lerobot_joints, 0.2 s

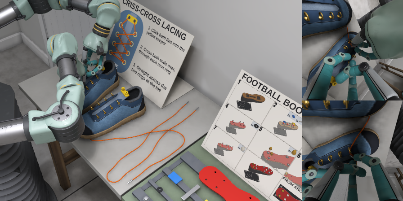R joints 93 9 -79 100 -123 104 73, 454 86 93, 8 25 -97, -97 26 -1, 15, tips 0 24 114, 10 6 146, -10 6 146. L joints 106 23 -103 67 -88 125 -152, 496 112 140, -47 -24 -85, -75 -39 53, 21, tips 0 -29 101, 11 -7 146, -11 -7 147. Torso joints 202. Base. Camera 461 -954 1000, 18 69 -70, 97 -26 0
{"right_j1.pos": 92.8, "right_j2.pos": 9.3, "right_j3.pos": -79.4, "right_j4.pos": 99.7, "right_j5.pos": -123.2, "right_j6.pos": 104.1, "right_j7.pos": 73.0, "right_grip.pos": 11, "right_thumb_x.pos": 0.0, "right_thumb_y.pos": 23.9, "right_thumb_z.pos": 113.9, "right_index_x.pos": 10.0, "right_index_y.pos": 5.8, "right_index_z.pos": 146.3, "right_middle_x.pos": -10.2, "right_middle_y.pos": 5.7, "right_middle_z.pos": 146.2, "left_j1.pos": 105.9, "left_j2.pos": 23.0, "left_j3.pos": -103.0, "left_j4.pos": 66.7, "left_j5.pos": -88.0, "left_j6.pos": 125.4, "left_j7.pos": -152.2, "left_grip.pos": 15, "left_thumb_x.pos": 0.0, "left_thumb_y.pos": -28.6, "left_thumb_z.pos": 101.3, "left_index_x.pos": 11.5, "left_index_y.pos": -7.2, "left_index_z.pos": 146.3, "left_middle_x.pos": -11.5, "left_middle_y.pos": -6.6, "left_middle_z.pos": 146.9, "t1.pos": 202.5, "forward.pos": 0.0, "left.pos": 0.0, "turn_left.pos": 0.0}

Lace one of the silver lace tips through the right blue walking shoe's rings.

{"right_j1.pos": 92.6, "right_j2.pos": 9.2, "right_j3.pos": -79.5, "right_j4.pos": 99.9, "right_j5.pos": -123.5, "right_j6.pos": 104.0, "right_j7.pos": 73.4, "right_grip.pos": 11, "right_thumb_x.pos": 0.0, "right_thumb_y.pos": 24.2, "right_thumb_z.pos": 113.9, "right_index_x.pos": 9.6, "right_index_y.pos": 5.6, "right_index_z.pos": 146.2, "right_middle_x.pos": -9.5, "right_middle_y.pos": 6.0, "right_middle_z.pos": 146.2, "left_j1.pos": 105.9, "left_j2.pos": 23.1, "left_j3.pos": -103.0, "left_j4.pos": 66.7, "left_j5.pos": -88.0, "left_j6.pos": 125.4, "left_j7.pos": -152.2, "left_grip.pos": 14, "left_thumb_x.pos": 0.0, "left_thumb_y.pos": -28.0, "left_thumb_z.pos": 100.5, "left_index_x.pos": 11.6, "left_index_y.pos": -7.1, "left_index_z.pos": 146.2, "left_middle_x.pos": -11.2, "left_middle_y.pos": -6.7, "left_middle_z.pos": 146.6, "t1.pos": 202.5, "forward.pos": 0.0, "left.pos": -0.2, "turn_left.pos": 0.0}
